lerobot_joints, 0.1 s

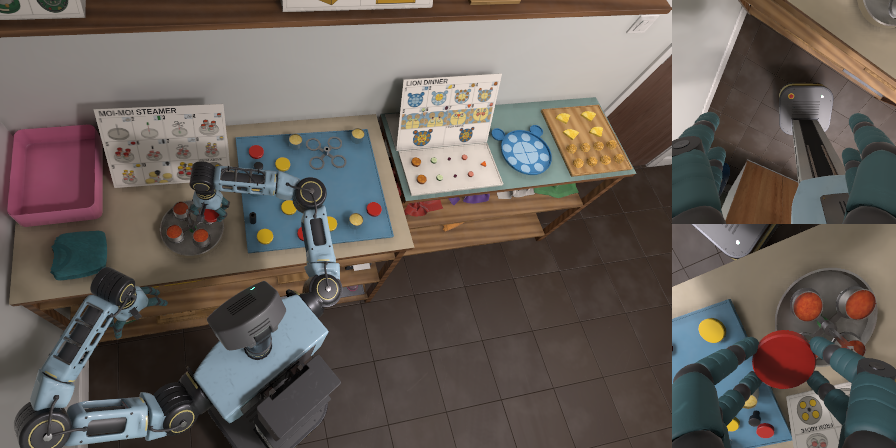R joints 106 36 -97 86 102 -93 7, 522 -166 206, -1 -1 -100, 75 66 -1, 44, tips 19 -29 131, 19 30 131, -19 30 131, -19 -29 131. L joints 144 53 -104 119 -48 101 -24, 327 179 348, 0 0 -100, 0 -100 0, 112, tips 19 66 131, 19 -66 131, -19 -66 131, -19 66 131. Torso joints 657. Base. Camera -140 132 1607, 24 -38 -89, -65 -74 14
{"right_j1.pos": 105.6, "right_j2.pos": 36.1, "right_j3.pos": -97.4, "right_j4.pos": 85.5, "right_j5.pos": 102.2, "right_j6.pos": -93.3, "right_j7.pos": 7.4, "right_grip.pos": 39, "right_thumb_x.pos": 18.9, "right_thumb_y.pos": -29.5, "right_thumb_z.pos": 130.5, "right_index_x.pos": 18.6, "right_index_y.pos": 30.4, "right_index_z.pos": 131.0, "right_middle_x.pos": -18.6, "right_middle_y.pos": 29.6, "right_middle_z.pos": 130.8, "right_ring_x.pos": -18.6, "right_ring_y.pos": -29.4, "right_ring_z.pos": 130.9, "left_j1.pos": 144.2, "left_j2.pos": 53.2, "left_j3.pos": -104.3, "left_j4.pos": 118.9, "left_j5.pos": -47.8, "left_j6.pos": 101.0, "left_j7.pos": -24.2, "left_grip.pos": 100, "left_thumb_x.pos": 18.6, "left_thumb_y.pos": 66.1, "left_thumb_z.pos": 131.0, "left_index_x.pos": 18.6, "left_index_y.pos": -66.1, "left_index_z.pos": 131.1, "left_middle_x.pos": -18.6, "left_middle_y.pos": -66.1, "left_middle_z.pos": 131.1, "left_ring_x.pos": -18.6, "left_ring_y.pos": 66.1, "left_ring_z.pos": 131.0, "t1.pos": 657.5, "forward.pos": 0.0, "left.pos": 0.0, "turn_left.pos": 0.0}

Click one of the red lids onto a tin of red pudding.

{"right_j1.pos": 103.3, "right_j2.pos": 28.1, "right_j3.pos": -96.2, "right_j4.pos": 80.4, "right_j5.pos": 101.5, "right_j6.pos": -91.8, "right_j7.pos": 3.4, "right_grip.pos": 25, "right_thumb_x.pos": 18.2, "right_thumb_y.pos": -24.2, "right_thumb_z.pos": 129.5, "right_index_x.pos": 18.6, "right_index_y.pos": 19.5, "right_index_z.pos": 129.0, "right_middle_x.pos": -18.6, "right_middle_y.pos": 19.8, "right_middle_z.pos": 128.9, "right_ring_x.pos": -18.6, "right_ring_y.pos": -20.2, "right_ring_z.pos": 128.9, "left_j1.pos": 144.2, "left_j2.pos": 53.2, "left_j3.pos": -104.2, "left_j4.pos": 118.9, "left_j5.pos": -47.8, "left_j6.pos": 100.9, "left_j7.pos": -24.2, "left_grip.pos": 100, "left_thumb_x.pos": 18.6, "left_thumb_y.pos": 66.1, "left_thumb_z.pos": 131.0, "left_index_x.pos": 18.6, "left_index_y.pos": -66.1, "left_index_z.pos": 131.1, "left_middle_x.pos": -18.6, "left_middle_y.pos": -66.1, "left_middle_z.pos": 131.1, "left_ring_x.pos": -18.6, "left_ring_y.pos": 66.1, "left_ring_z.pos": 131.0, "t1.pos": 657.5, "forward.pos": 0.0, "left.pos": 0.2, "turn_left.pos": 0.0}
